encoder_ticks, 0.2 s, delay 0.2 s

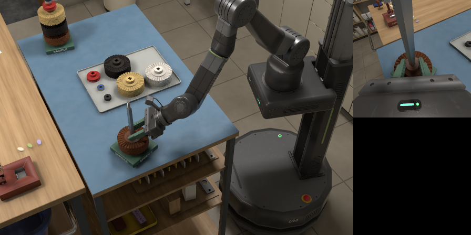R joints -27 51 93 -112 31 -42, 699 232 94, 81 -12 -57, -15 -99 0, 35. Torso joints 475. Base. Camera 730 1383 1428, -11 -66 -74, -98 18 -2
1743,2626,3101,772,2399,1565,35,475,0,0,2048

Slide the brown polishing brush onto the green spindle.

1741,2624,3105,763,2397,1571,56,475,0,0,2049
